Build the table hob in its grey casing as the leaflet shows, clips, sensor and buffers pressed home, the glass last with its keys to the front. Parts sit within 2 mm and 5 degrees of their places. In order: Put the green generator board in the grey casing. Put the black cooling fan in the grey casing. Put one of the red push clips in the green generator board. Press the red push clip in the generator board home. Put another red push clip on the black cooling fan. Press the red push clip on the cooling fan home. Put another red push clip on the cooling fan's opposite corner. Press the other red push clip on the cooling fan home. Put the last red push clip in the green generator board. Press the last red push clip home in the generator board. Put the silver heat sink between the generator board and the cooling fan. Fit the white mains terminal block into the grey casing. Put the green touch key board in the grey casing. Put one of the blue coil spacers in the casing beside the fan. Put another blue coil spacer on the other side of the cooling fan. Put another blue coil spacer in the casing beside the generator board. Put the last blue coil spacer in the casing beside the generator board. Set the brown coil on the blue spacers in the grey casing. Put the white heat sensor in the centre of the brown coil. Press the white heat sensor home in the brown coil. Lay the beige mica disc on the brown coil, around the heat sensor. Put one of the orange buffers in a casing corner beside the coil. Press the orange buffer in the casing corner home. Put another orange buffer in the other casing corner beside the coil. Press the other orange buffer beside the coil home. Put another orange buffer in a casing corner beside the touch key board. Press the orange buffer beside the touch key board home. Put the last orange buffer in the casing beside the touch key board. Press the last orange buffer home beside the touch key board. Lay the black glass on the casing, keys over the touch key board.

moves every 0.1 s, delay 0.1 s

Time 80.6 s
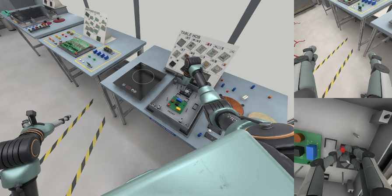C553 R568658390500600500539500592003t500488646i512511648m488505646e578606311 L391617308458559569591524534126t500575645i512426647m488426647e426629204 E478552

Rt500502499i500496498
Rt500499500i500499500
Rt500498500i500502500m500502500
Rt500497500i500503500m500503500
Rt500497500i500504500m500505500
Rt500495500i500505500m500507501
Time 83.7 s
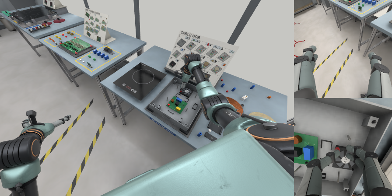C552 R568656395500600500539500592014t500484644i512516647m488515646e575602316 L391617309458559569591524534126t500575645i512426647m488426647e427629205 E478552

Rt500499502
hold
R501505500
R501501500t500498502
R501496500
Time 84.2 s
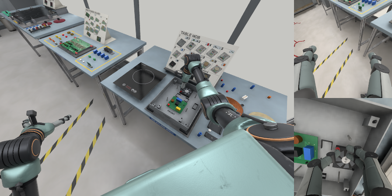C553 R568656395500600500539500592014t500484645i512516647m488515646e575602316 L391617309458559569591524534126t500575645i512426647m488426647e427629205 E478552

R501492500t500498502
R500492499t500499501
Rt500500499
Rt500501499
Rt500501499
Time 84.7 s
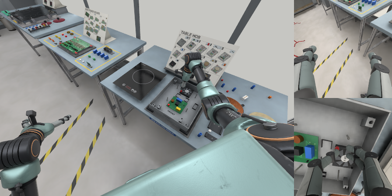C553 R568653395500600500539500592016t500483646i512516647m488515646e575602315 L391617308458559569591524534126t500575645i512426647m488426647e426629204 E478552

R500497499t500498499i500503499m500503500
R500487499i500503500
R498478496
R491476482
R484481468
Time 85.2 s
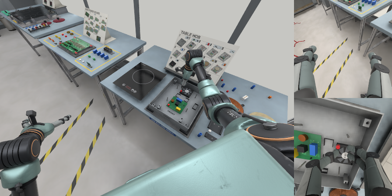C553 R566647392500600501539500592020t500481645i512518647m488518646e577603313 L391617308458559569591524534126t500575645i512426647m488426647e426629203 E478552

R482489461499500500500
R482496461
R484500468499500500500
R488500477
R493500487
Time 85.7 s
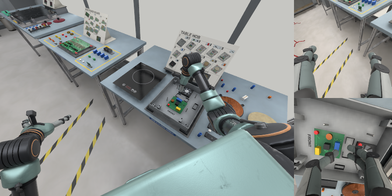C553 R558644375500600500539499592020t500481645i512519647m488518646e582611303 L391617308458559569591524534126t500575645i512426647m488426647e426629204 E478552

hold
hold
hold
hold
B500499500
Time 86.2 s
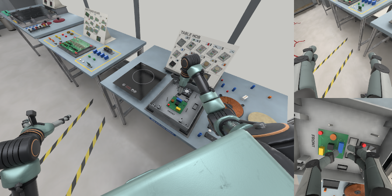C553 R557644374500600500539500592020t500481645i512519647m488518646e582611302 L391617308458559569591524534126t500575645i512426647m488426647e426629204 E478552

B501493495
B504481487
B507467479
B508456472
B509447465
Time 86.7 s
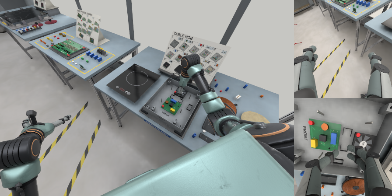C552 R558644374501600500539500592020t500481645i512519647m488518646e584611303 L392618309459559569591524534126t500575645i512426647m488426647e429629205 E478552

B510440461
B510439460
B510441461
B509446464
B508453469
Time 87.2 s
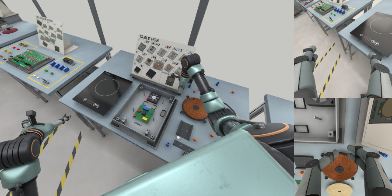C553 R557644373500600500539500592020t500481645i512519647m488518646e582611302 L391617308458559569591524534126t500575645i512426647m488426647e426629203 E478552

B506464476
B505476483
B502490492
hold
hold
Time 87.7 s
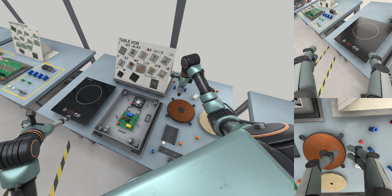C553 R556644373500600500539501592020t500481645i512519647m488518646e581611302 L390617308458559569591524534126t500575645i512426647m488426647e424629203 E478552

hold
hold
hold
hold
hold
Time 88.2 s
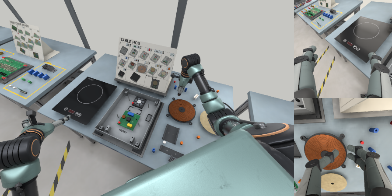C553 R557645373500600500539500592020t500481645i512519647m488518646e582611302 L391617308458559569591524534126t500575645i512426647m488426647e426629204 E478552

hold
hold
R504502506500493500500
R509505514500487500500
R511506518500484500500
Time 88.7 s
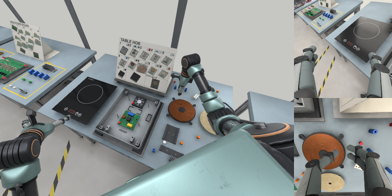C553 R559645377500600499530501595020t500481645i512519647m488518646e581610304 L391617308458559569591524534126t500575645i512426647m488426647e426629204 E478552

R511507518501483500500
R511507518501483500500
R511507517501483500500
R511509517501483500500
R511512517501484500500
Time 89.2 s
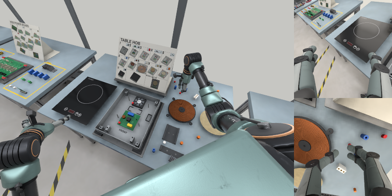C553 R565650387500600500499500600020t500481645i512519647m488518646e579606310 L391617308458559569591524534126t500575645i512426647m488426647e426629204 E478552

R507515511500489499500
R503516504500495499500
R500510500
R500503499501500500500
hold
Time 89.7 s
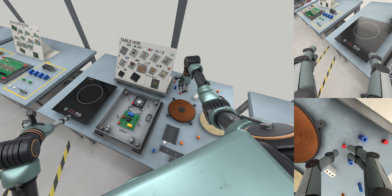C553 R567657390500600500488500599020t500481645i512519647m488518646e577605311 L391617308458559569591524534126t500575645i512426647m488426647e426629204 E478552

hold
R501506500
R502514501
R502517501
R501514500
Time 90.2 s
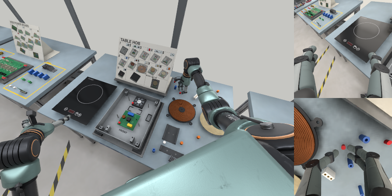C553 R568662391500600500488500599020t500481645i512519647m488518646e576606312 L391617308458559569591524534126t500575645i512426647m488426647e426629204 E478552

R500508499
R500502499
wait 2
Rt500503500i500495500m500496500
Rt500504500m500495500
Ri500495500
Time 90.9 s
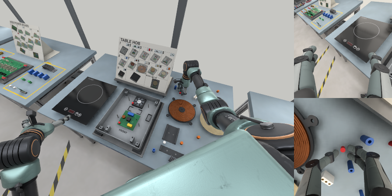C553 R568664391500600500489500599018t500482645i512517647m488517646e575606312 L391617308458559569591524534126t500575645i512426647m488426647e426629204 E478552

Rt500504501i500494500m500495500
Rt500504501i500495500m500495500
Rt500504500i500494500m500495500
Rt500501500i500499500m500495500
Rm500495500
